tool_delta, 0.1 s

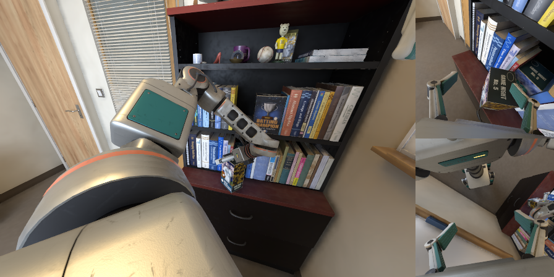R 232 -9 90, 0 100 0, -48 0 87, 144. L 109 421 618, -39 65 65, 86 1 51, 134. Camera 1404, 0 44 90, 100 0 0

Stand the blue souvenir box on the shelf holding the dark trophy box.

R500500500500500500501 L489544493500500500500
